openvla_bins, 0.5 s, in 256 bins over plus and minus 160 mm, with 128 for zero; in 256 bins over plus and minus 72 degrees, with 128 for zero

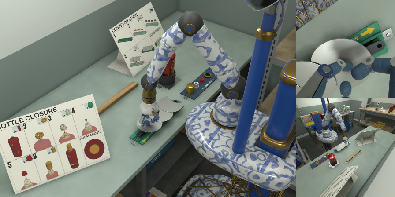R 5 122 1735, 0 77 64, -99 -9 11, 14, tips 0 7 140, 17 9 108, -16 9 108. Base. Camera 1253, 0 -77 -64

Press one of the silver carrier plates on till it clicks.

135 102 122 128 128 128 27 128 122 132 128 128 128 128 128 128 128 128 128
